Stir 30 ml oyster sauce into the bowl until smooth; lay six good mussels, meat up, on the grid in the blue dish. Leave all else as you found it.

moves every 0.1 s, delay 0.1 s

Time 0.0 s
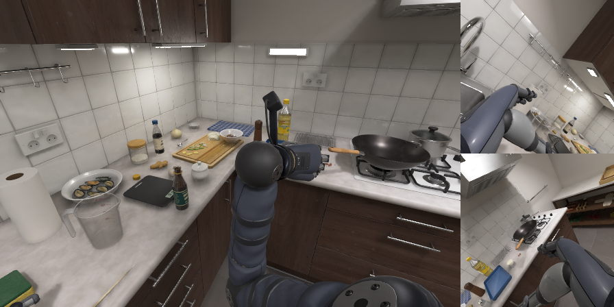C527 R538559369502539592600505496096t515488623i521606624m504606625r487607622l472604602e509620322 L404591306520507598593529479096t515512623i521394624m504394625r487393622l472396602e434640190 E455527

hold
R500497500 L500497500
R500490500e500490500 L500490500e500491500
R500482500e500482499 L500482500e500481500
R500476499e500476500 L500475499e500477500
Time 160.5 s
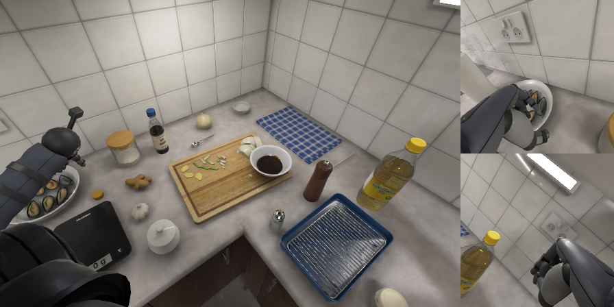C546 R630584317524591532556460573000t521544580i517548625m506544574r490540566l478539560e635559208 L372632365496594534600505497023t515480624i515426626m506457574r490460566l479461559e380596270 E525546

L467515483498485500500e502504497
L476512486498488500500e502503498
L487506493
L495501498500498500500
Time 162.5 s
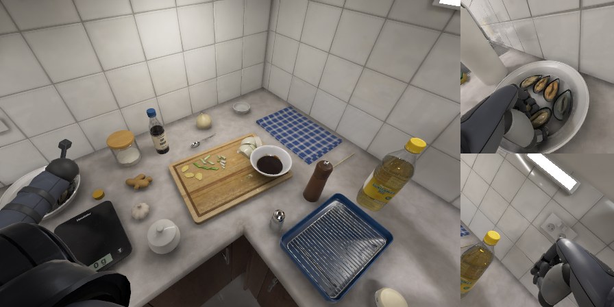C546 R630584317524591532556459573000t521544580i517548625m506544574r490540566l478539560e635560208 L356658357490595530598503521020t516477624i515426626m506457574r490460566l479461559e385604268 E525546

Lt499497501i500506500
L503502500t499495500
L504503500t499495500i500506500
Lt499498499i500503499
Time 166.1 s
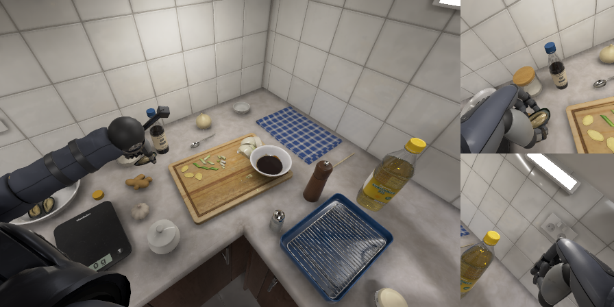C546 R630584317524591532556460573000t521544580i517548625m506544574r490540566l478539560e635559208 L439625367517598512568497427017t515475624i515431625m506456565r490458558l478459553e384589294 E525546

L555497486498520499500
L555498485498520499500
L555499484498520499500
L555499482498520499500
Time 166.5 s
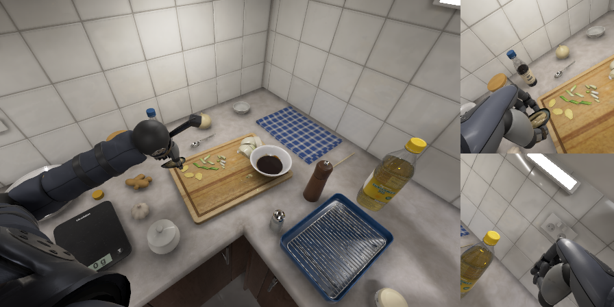C546 R630584317524591532556460573000t521544580i517548625m506544574r490540566l478539560e635559208 L463623361520598504544495410017t515475624i515431625m507456565r490458558l478459552e394597302 E525546

L555499481498520499500
L555499481498520499500
L554500481498520500500e536513518
L554501481498519500500e537510517
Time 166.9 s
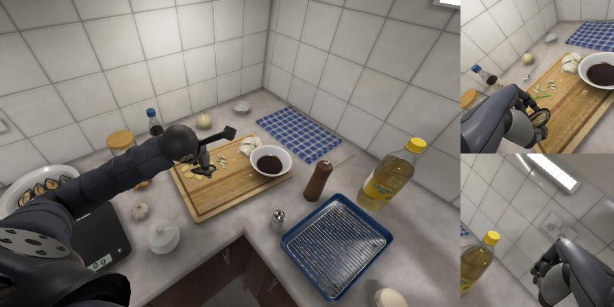C546 R630584317524591532556460573000t521544580i517548625m506544574r490540566l478539560e635559208 L486623353521598495516492402017t515475624i515431625m507456565r490458558l478459552e408605309 E525546

L554501481498519499500
L555501481498519499500
L555501481498519499500i501506499
L555502481499518499500t501494499m500500501
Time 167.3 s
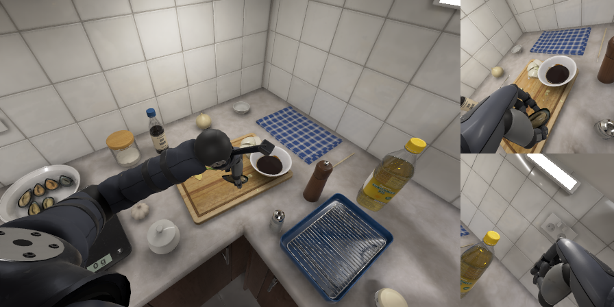C546 R630584317524591532556460573000t521544580i517548625m506544574r490540566l478539560e635559208 L509624344518598487488489401017t515475624i515431625m507456565r490458558l478459552e425609315 E525546

L554503481499518498500t502493499l500500501
L554503481499518498500t501494499i500506499
L555503481499518498500t501493499
L555504481500517498500t501492499i501507499e540498504
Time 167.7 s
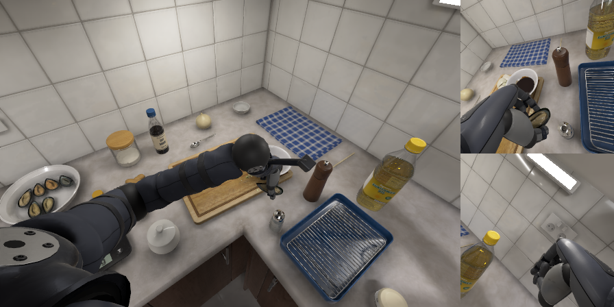C546 R630584317524591532556460573000t521544580i517548625m506544574r490540566l478539560e635559208 L532625336515597480461487409017t516475624i515430625m506456566r490458558l478459553e443611318 E525546

L555506482500516497500i501508499l501500499
L554507483500516497500m500500499
L554509483500515496500t500493498
L554511484501513495500
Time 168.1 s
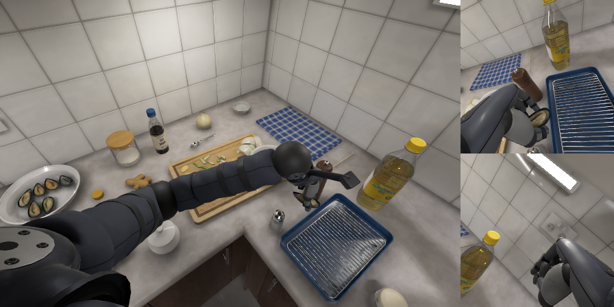C546 R630584317524591532556460573000t521544580i517548625m506544574r490540566l478539560e635559208 L556627328512597477440488421016t516475625i515430626m507456565r490458558l478459553e461610319 E525546

L553514485501512494500
L553517487502510494500
L552520488502508493500
L549522489502508492500e528493492
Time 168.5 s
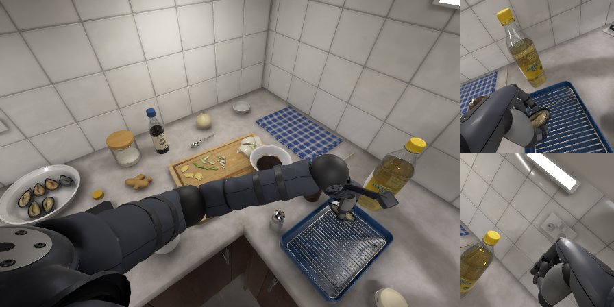C546 R630584317524591532556460573000t521544580i517548625m506544574r490540566l478539560e635559208 L579633321514596476425494434017t516475624i515430626m507456565r490458558l479459552e477610315 E525546

L544524490502507493500e523486500
L530525494502504495500e516486503
L516525497501502496500e508492502
L506516500e502497501
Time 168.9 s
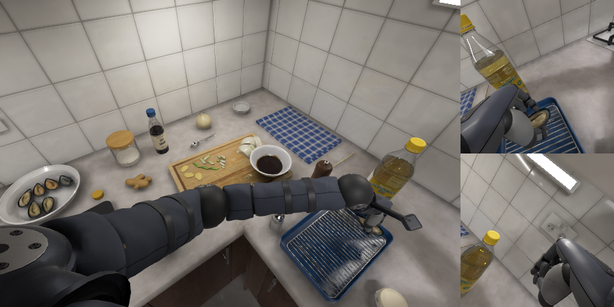C546 R630584317524591532556460573000t521544580i517548625m506544574r490540566l478539560e635559208 L598643317519595477419502442017t516475624i515430626m507456565r490458558l479459552e487605313 E525546

hold
Lt500493499i501507499
Lt500495499i501505499m500500501l500500501
L500502500m500500502r500501501l500501501
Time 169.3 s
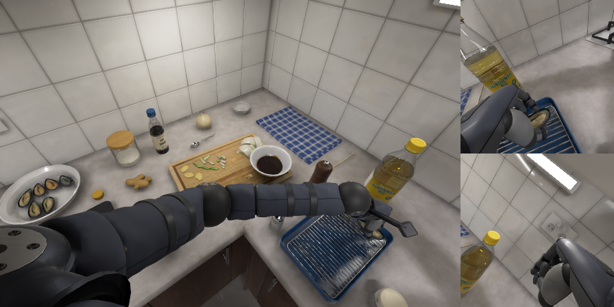C546 R630584317524591532556460573000t521544580i517548625m506544574r490540566l478539560e635559208 L600647316521595477418504442017t516475624i515430626m507456565r490458558l479459552e488604313 E525546

L500510500r500501502l500501502e500499502
L499518500m500500502e500497503
L499518501e501497503
L499513501e501497502
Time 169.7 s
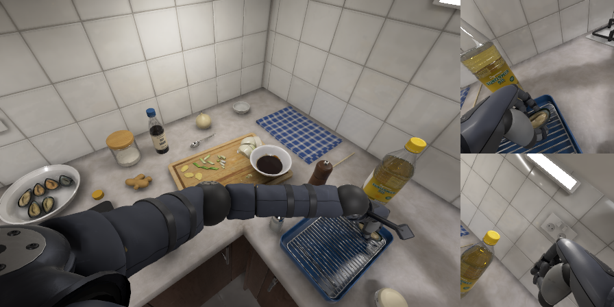C546 R630584317524591532556460573000t521544580i517548625m506544574r490540566l478539560e635559208 L599651316521595477419504442017t516475624i515430626m507456567r490459560l478460554e488604314 E525546

L500507500
hold
hold
hold
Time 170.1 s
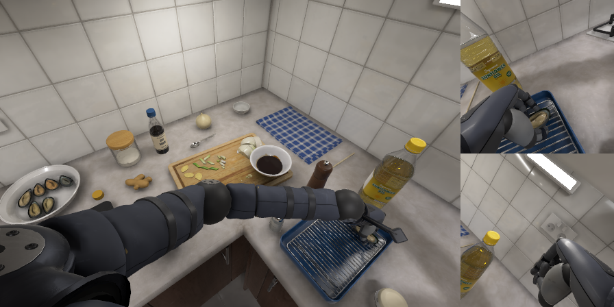C546 R630584317524591532556460573000t521544580i517548625m506544574r490540566l478539560e635559208 L599655317521595477419504442017t516475624i515430626m507456567r490459560l478460554e488603314 E525546

Lt500496499i500504499
Lt500499500i500501500
Lt500501500i500499500e501496504
Lt500502500i500498500
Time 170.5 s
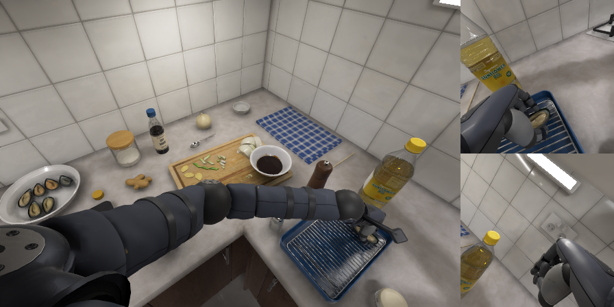C546 R630584317524591532556460573000t521544580i517548625m506544574r490540566l478539560e635559208 L599655317521595477419504442017t516475624i515430626m507456567r490459560l478460554e489603314 E525546

Lt500503500i500497500
Lt500504500i500496500
Lt500505500i500495500m500501503r500500502l500500502
Li500497500m500501505l501501504
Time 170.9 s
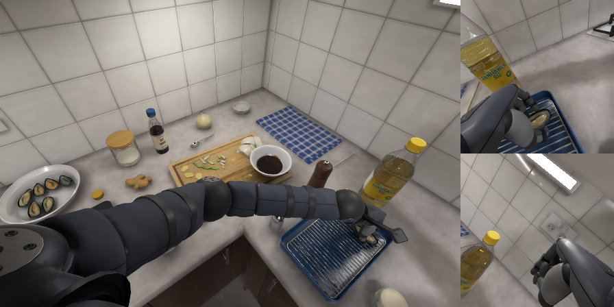C546 R630584317524591532556460573000t521544580i517548625m506544574r490540566l478539560e635559208 L599654317521595477419504442022t516478624i515427626m507456567r490459560l478460554e489602315 E525546

Lm500500505
Lm500500504r500500502
Lr500500502l500500502
Lr500500502
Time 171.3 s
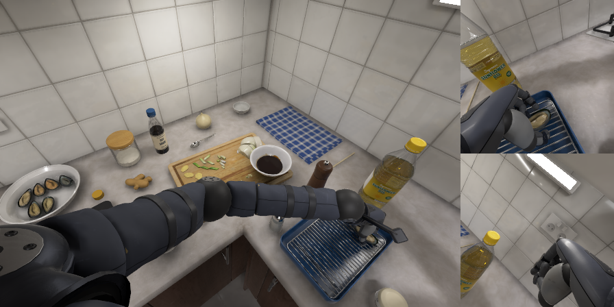C546 R630584317524591532556460573000t521544580i517548625m506544574r490540566l478539560e635559208 L599654317521595477419504442027t515482624i515424626m507456572r490459562l479461558e489602315 E525546

Lr500500502e501494504
hold
L500498500r500501501e501492506
L499491499r500501501e501488510
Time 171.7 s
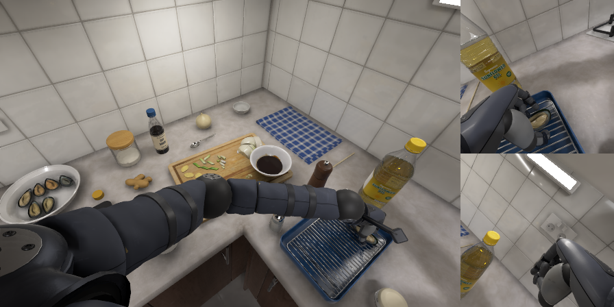C546 R630584317524591532556460573000t521544580i517548625m506544574r490540566l478539560e635559208 L600654317521595477419504442027t515482624i515424626m507457574r490459565l478461560e489600316 E525546

L499481500e500482514
L496470500e497481515
L491461500e491482516
L479459501500501500500e480484520
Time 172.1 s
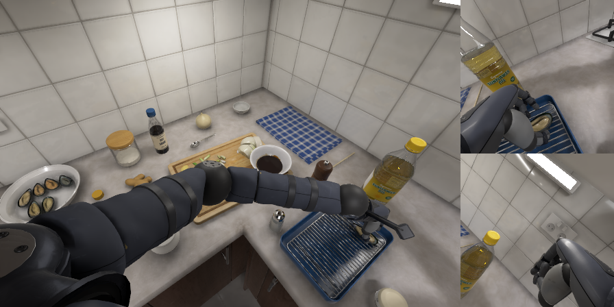C546 R630584317524591532556460573000t521544580i517548625m506544574r490540566l478539560e635559208 L599647316521595477419504442027t515482624i515424626m507457574r490460566l478461560e488594321 E525546

L467463501500502500500
L459467501499503500500
L457469501499503501500
L459472501500503501500
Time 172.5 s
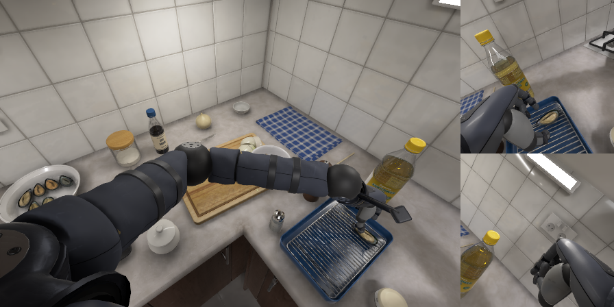C546 R630584317524591532556460573000t521544580i517548625m506544574r490540566l478539560e635559208 L587631317521595477417505444027t516482624i515424626m507457574r490460566l478461560e476589330 E525546

L465476500
L479486499500502500500
L492495500
hold
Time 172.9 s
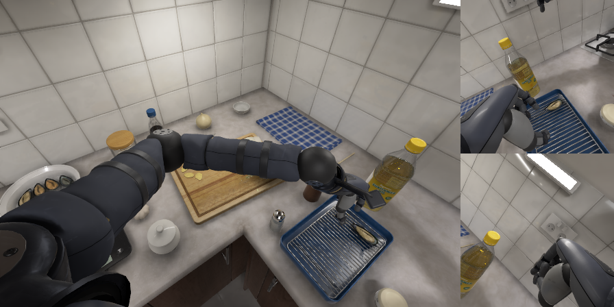C546 R631584317524591532556460573000t521544580i517548625m506544574r490540566l478539560e635559208 L573621317520595477416505446027t516482624i515424626m507457574r490460566l478461560e464585335 E525546

hold
hold
hold
Le501505498
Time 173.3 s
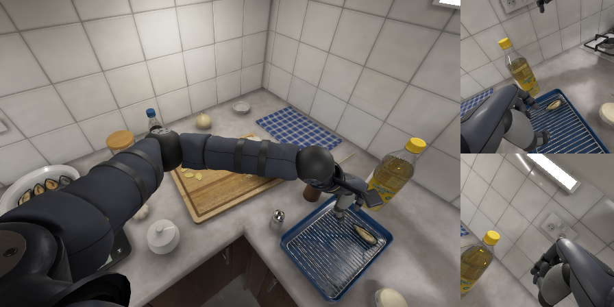C546 R630584317524591532556460573000t521544580i517548625m506544574r490540566l478539560e635559208 L572622317520595476416504447027t516482624i515424626m507457574r490460566l478461560e463585335 E525546

Le502520491
Le503532484
Le504535480
Le506534478
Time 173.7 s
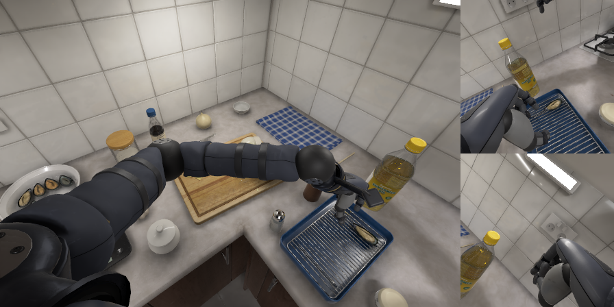C546 R630584317524591532556460573000t521544580i517548625m506544574r490540566l478539560e635559208 L572621317520595476415504447027t516482624i515424626m507457574r490460566l478461560e464592332 E525546

Le508533476
Le510532473
Le510528474
hold
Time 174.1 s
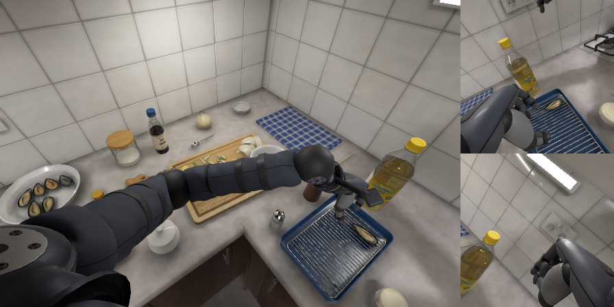C546 R630584317524591532556460573000t521544580i517548625m506544574r490540566l478539560e635559208 L572621317520595476415504447027t516482624i515424626m507457574r490460566l478461560e467606321 E525546

hold
hold
hold
L489498511497496499500
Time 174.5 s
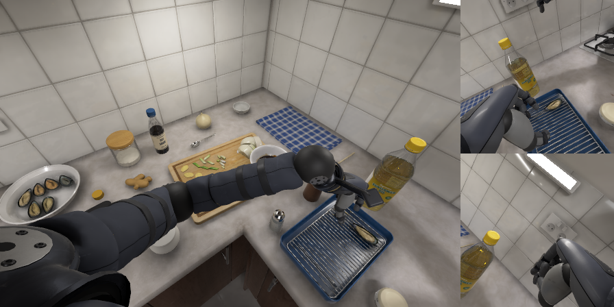C546 R630584317524591532556460573000t521544580i517548625m506544574r490540566l478539560e635559208 L572621317520595476415504447027t516482624i515424626m507457574r490460566l478461560e468610318 E525546

L477495522494492499500
L466493532491488498500
L461492536490486498500
L457493538490485498500
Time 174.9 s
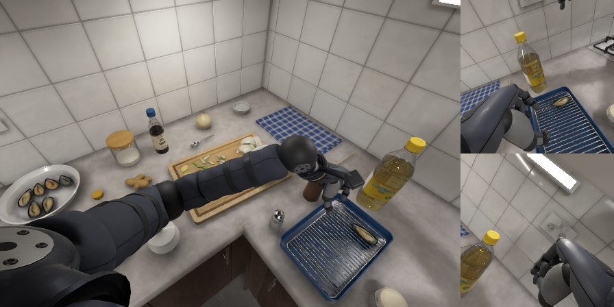C546 R630584317524591532556460573000t521544580i517548625m506544574r490540566l478539560e634559208 L564619325524593471422501438027t516482624i515424626m507457574r490460566l478461560e460610319 E525546

L455493537490485498500
L454494535490484498500
L453494534490483499500
L452494533491483499500
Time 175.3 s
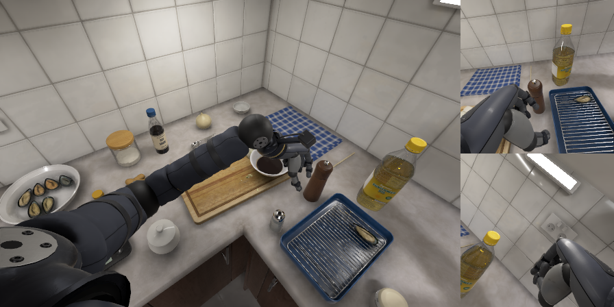C546 R630584317524591532556460573000t521544580i517548625m506544574r490540566l478539560e635559208 L546616340535587465438493422027t516482624i515424626m507457574r490460566l478461560e445611319 E525546

L451495532491483499500
L451496530491483499500
L450496528492483500500
L449496527492483501500
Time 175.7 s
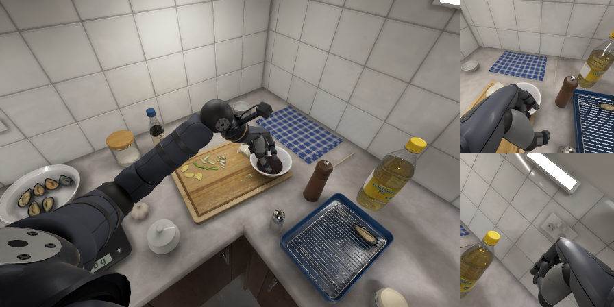C546 R630584317524591532556460573000t521544580i517548625m506544574r490540566l478539560e635559208 L526614354545581463459483410027t516482624i515424626m507457574r490460566l478461560e430609317 E525546

L449496526492482501500
L448497524492482501500
L448498523493482501500
L447498522493482501500
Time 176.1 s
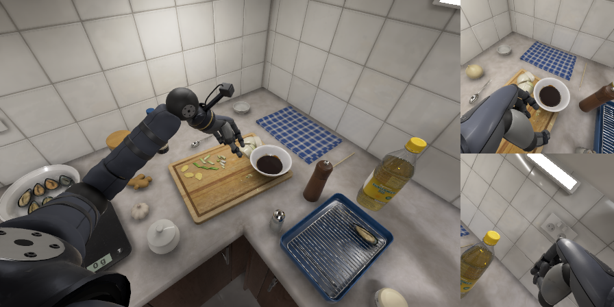C546 R630584317524591532556460573000t521544580i517548625m506544574r490540566l478539560e635559208 L504612365554577467484471406027t516482624i515424626m507457574r490460566l478461560e417606314 E525546

L447499520493482502500
L447499519493481502500
L447499519493481502500
L447499518494482503500
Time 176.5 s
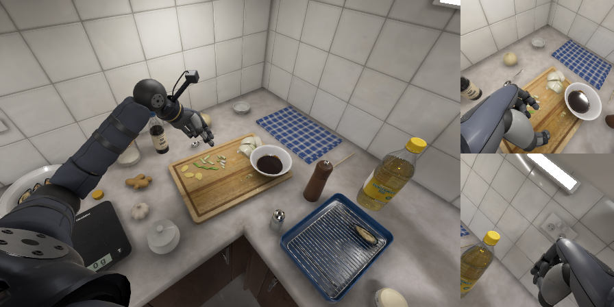C546 R630584317524591532556460573000t521544580i517548625m506544574r490540566l478539560e635559208 L482611375561575475510462408027t516482624i515424626m507457574r490460566l478461560e406601310 E525546

L447500516494482503500
L447500515494482503500
L446500514494481503500
L446501513494481504500
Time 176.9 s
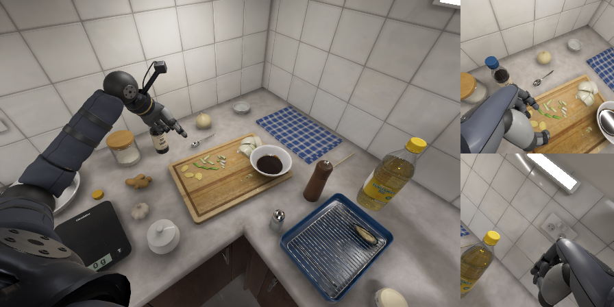C546 R630584317524591532556460573000t521544580i517548625m506544574r490540566l478539560e635559208 L459611382563576485535454418027t516482624i515424626m507457574r490460566l478461560e397596306 E525546

L447502511494482504500
L448502509494482504500
L449502507495481505500
L450503505495481506500
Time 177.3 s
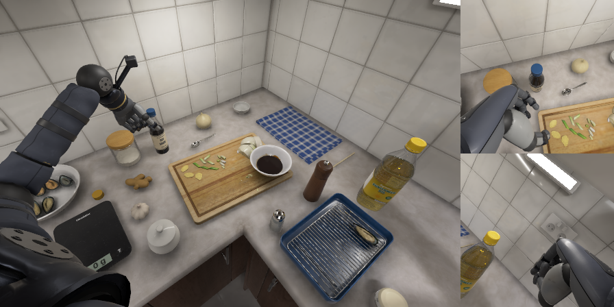C546 R630584317524591532556460573000t521544580i517548625m506544574r490540566l478539560e635559208 L436612388562578495558450435027t516482624i515424626m507457574r490460566l478461560e391591304 E525546

L451504503496482505500
L452506501496482505500
L453507498496481506500
L454507495496481507500
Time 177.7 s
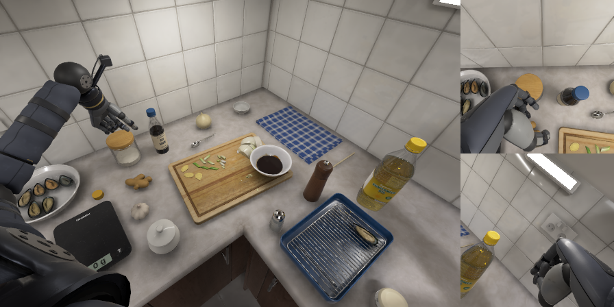C546 R630584317524591532556460573000t521544580i517548625m506544574r490540566l478539560e635559208 L415614390556582506576451457027t516482624i515424626m507457574r490460566l478461560e387587301 E525546

L455508493497482507500
L457508491497482507500
L458510488497482508500
L460511485497482508500
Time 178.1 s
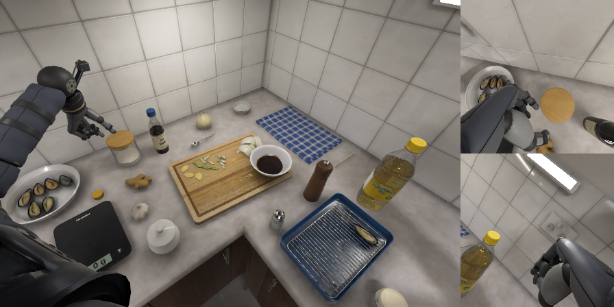C546 R630584317524591532556460573000t521544580i517548625m506544574r490540566l478539560e635559208 L395617388545588516589458482027t516482624i515424626m507457574r490460566l478461560e384585297 E525546

L461513481498482509500
L463514478498482510500
L465515475498483510500
L467516472499483510500
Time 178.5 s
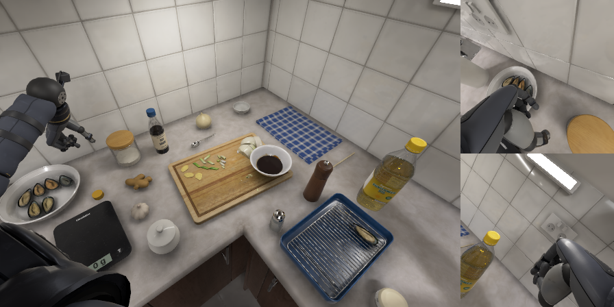C546 R630584317524591532556460573000t521544580i517548625m506544574r490540566l478539560e635559208 L378623380528593523595469508027t516482624i515424626m507457574r490460566l478461560e382587292 E525546

L469518469499484511500
L471519466499484512500
L473520463499484512500e498511474
L476520461499485512500e498510472
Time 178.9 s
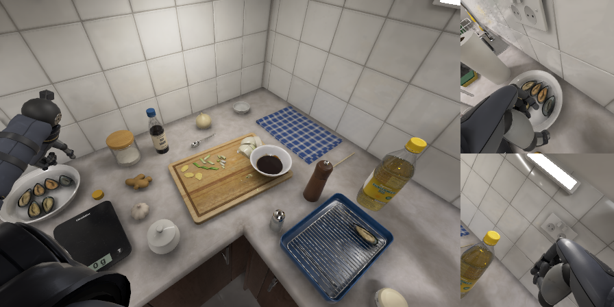C546 R630584317524591532556460573000t521544580i517548625m506544574r490540566l478539560e635559208 L363630368507596526594484531027t516482624i515424626m507457574r490460566l478461560e381592283 E525546

L478520460500486512500e500511472
L483518465500488510500e501510476
L488514474500492508500
L494507486499496505500
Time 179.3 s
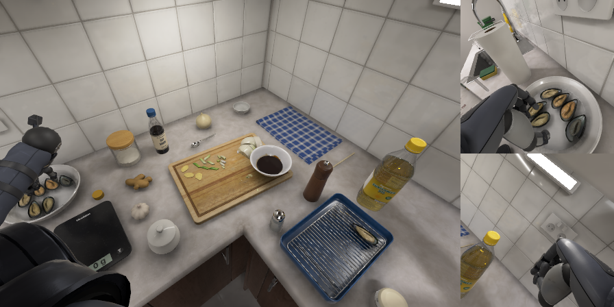C546 R630584317524591532556460573000t521544580i517548625m506544574r490540566l478539560e635559208 L353639351486596526587499550027t516482624i515424626m507457574r490460566l478461560e381597271 E525546

hold
hold
hold
L500508500497501498500t499501500i500499500
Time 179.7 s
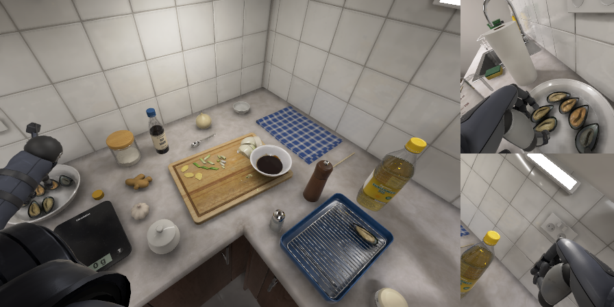C546 R630584317524591532556460573000t521544580i517548625m506544574r490540566l478539560e635559208 L351640348481595525585503553027t516482624i515424626m507457574r490460566l478461560e381598269 E525546

L500516501493502496500
L500522501491503495500
L501523502492504495500t500501500
L501522501494503496500
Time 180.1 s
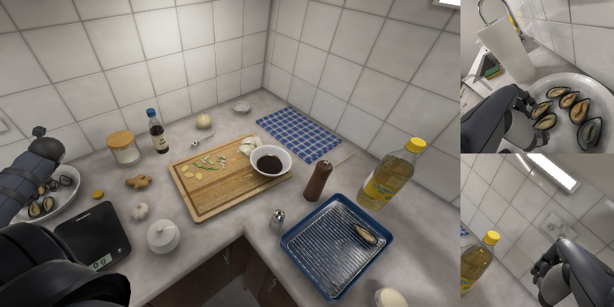C546 R630584317524591532556459573000t521544580i517548625m506544574r490540566l478539560e635559208 L351646348486598517586504551028t515483624i515423626m507457574r490460566l478461560e382598272 E525546

L500518500
L500514499
L500511499e501501500
L499509500
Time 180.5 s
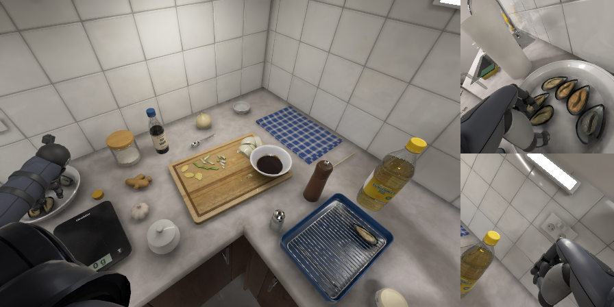C546 R630584317524591532556460573000t521544580i517548625m506544574r490540566l478539560e635559208 L352654348490599512588503548029t515483624i515423626m507457574r490460566l478461560e383599274 E525546

L499508500
L503506501
L505503503
L507501504
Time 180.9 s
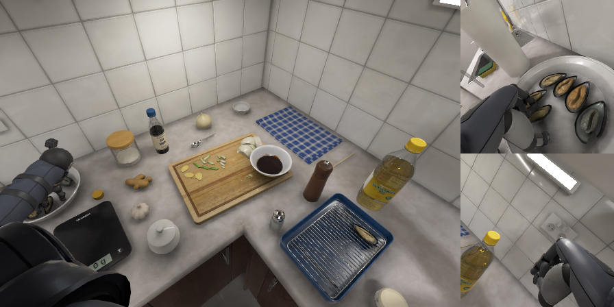C546 R630584317524591532556460573000t521544580i517548625m506544574r490540566l478539560e635559208 L352658348490599512588503548029t515483624i515423626m507457574r490460566l478461560e384600274 E525546

L507501503
L506501502
L502501501
L497501499
